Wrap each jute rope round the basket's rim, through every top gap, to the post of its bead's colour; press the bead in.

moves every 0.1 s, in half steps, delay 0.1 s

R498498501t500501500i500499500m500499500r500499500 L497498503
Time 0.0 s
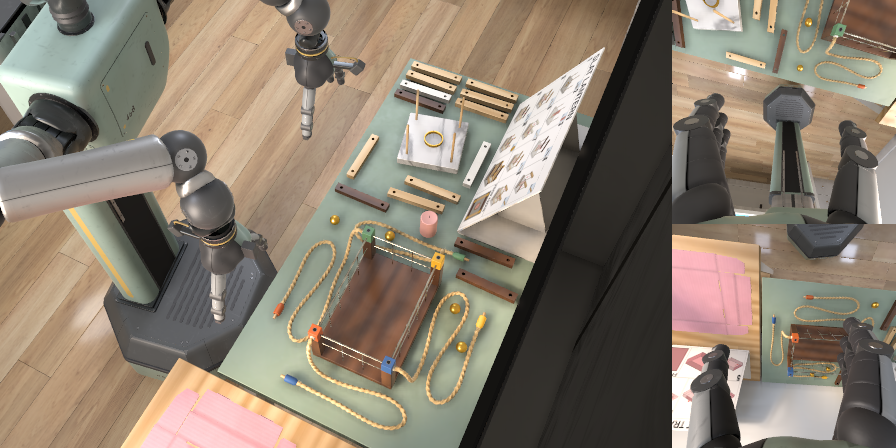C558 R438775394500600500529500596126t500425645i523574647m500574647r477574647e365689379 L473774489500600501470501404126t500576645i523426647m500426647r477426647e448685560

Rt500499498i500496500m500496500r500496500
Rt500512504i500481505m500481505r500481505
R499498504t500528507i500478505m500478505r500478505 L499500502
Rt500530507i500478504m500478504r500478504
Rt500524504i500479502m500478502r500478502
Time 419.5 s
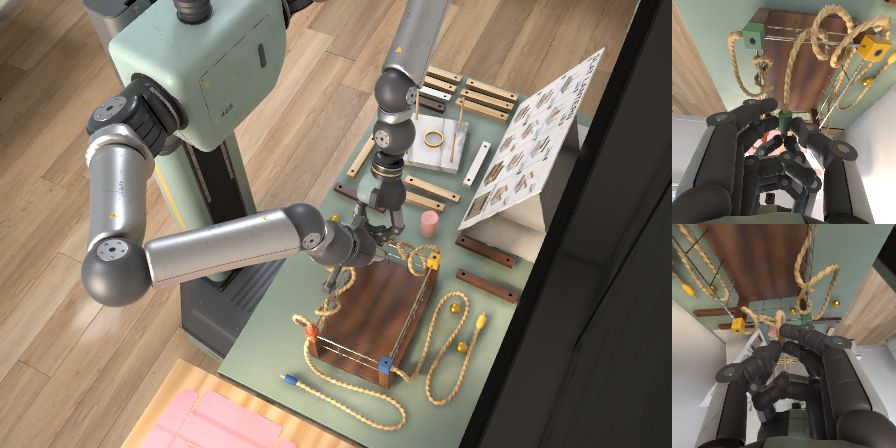C558 R494806425524586545412500547000t500489645i523503643m500506645r477479597e405725371 L498809433482591463590500457011t500516645i523484646m500487647r477522598e534712525

hold
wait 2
Rt500495500i500516505m500510502
hold
Ri500516504m500509501
Ri500509502
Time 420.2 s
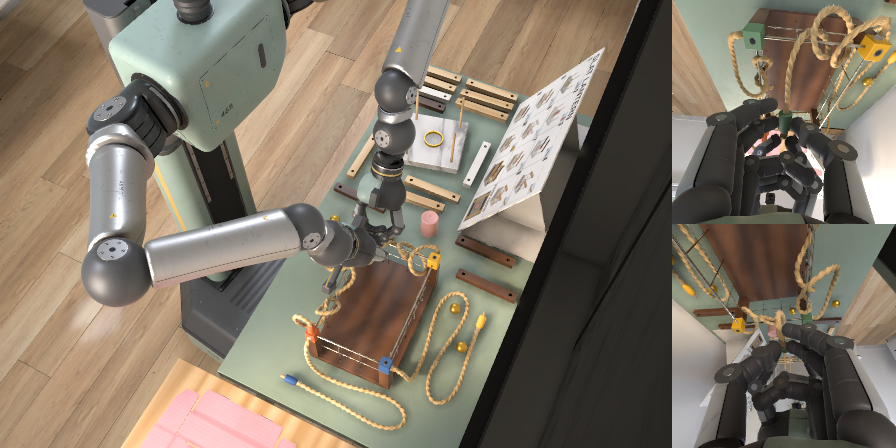C558 R494806425524586545412500547008t500486645i523511645m500512647r477479597e405724371 L498809433482591463590500457011t500516645i523484646m500487647r477522598e534712525

hold
hold
Ri500501500
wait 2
R499494502493498504500
R499490502486496506500
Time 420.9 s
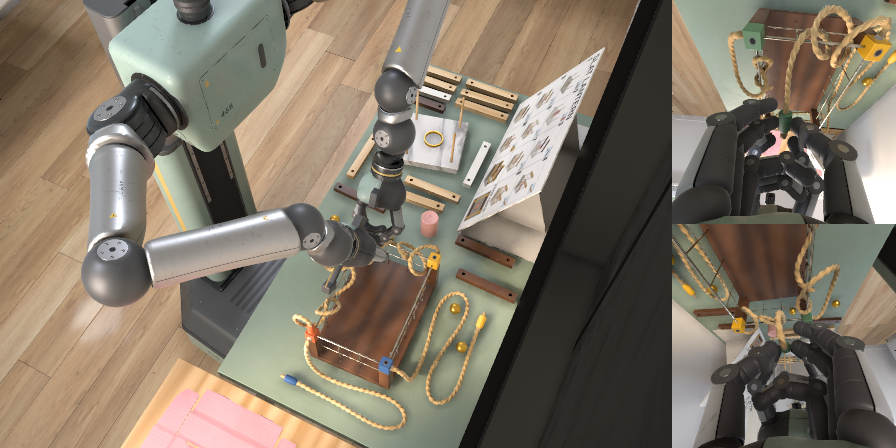C558 R494806425524586545412500547015t500484645i523519647m500516647r477479597e405724371 L498809433482591463590500457011t500516645i523484646m500487647r477522598e534712525

R501490504488496505500
hold
R498498501
hold
hold
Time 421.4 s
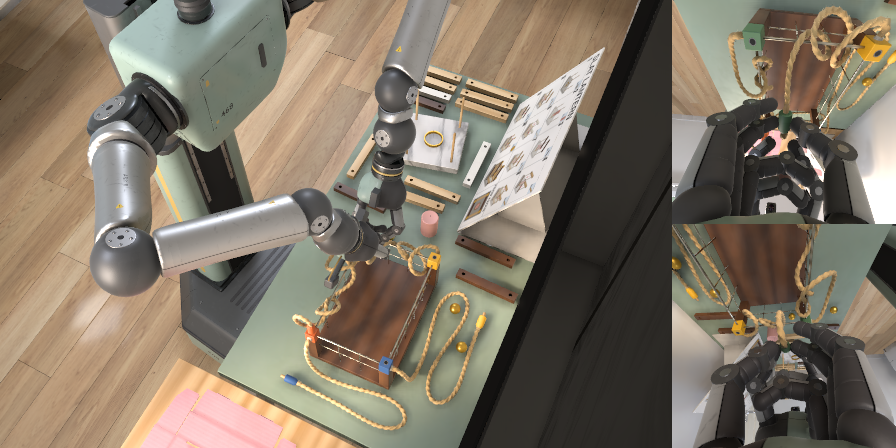C558 R494805425520590540411500545015t500484645i523519647m500516647r477479597e409721373 L498809433482591463590500457011t500516645i523484646m500487647r477522598e534712525

hold
Rt500506500i500484496m500488498
hold
Ri500484496
Ri500491497
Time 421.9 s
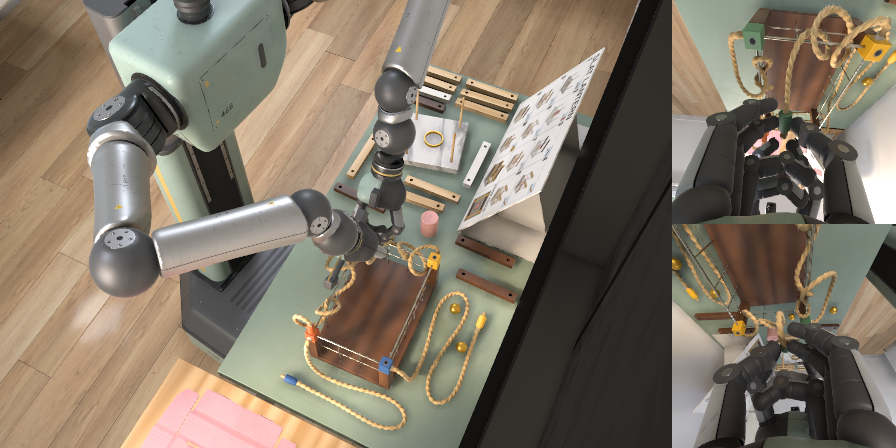C558 R494805425520590540411500545004t500487645i523509645m500509646r477479597e409721373 L498809433482591463590500457011t500516645i523484646m500487647r477522598e534712525

hold
Ri500498499
hold
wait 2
Rt500495499i500515504m500511501
hold
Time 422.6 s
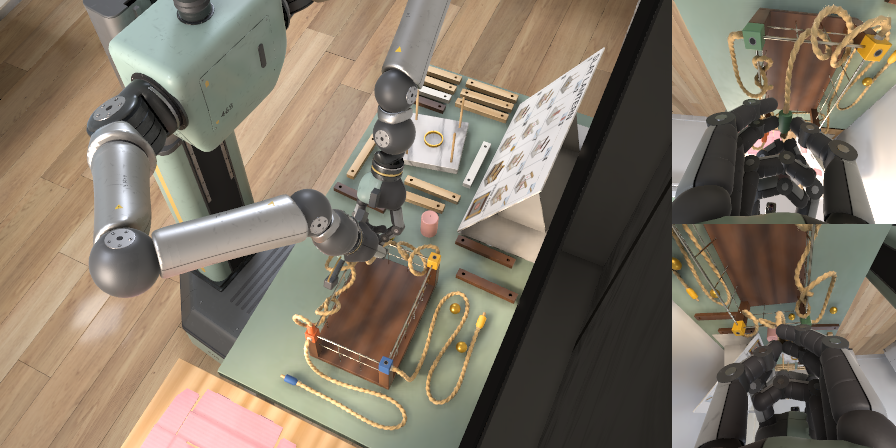C558 R494805424520590540411500545000t500489645i523503643m500507645r477479597e409721373 L498809433482591463590500457011t500516645i523484646m500487647r477522598e534712525

Ri500515504
Rt500497500i500509502m500504501
hold
hold
hold
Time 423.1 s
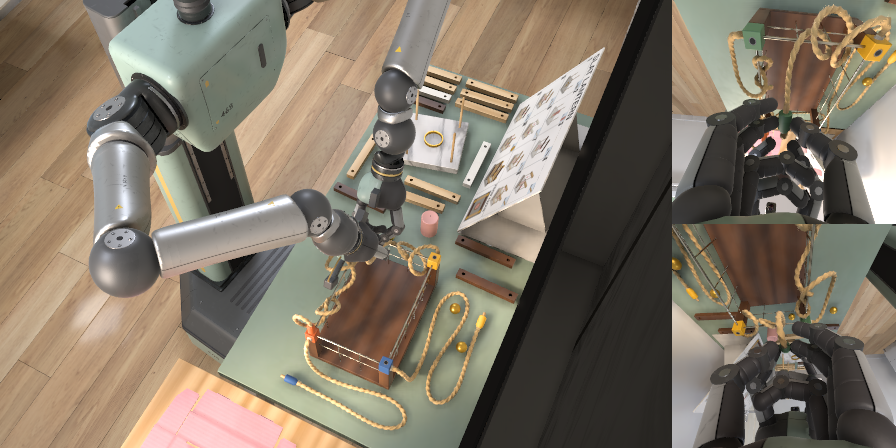C558 R494805424520590540411500545014t500484645i523519646m500516647r477479597e409721373 L498809433482591463590500457011t500516645i523484646m500487647r477522598e534712525

Ri500501500
hold
hold
R499506504512504495500
R499514504521508491500
R498510501517506492500
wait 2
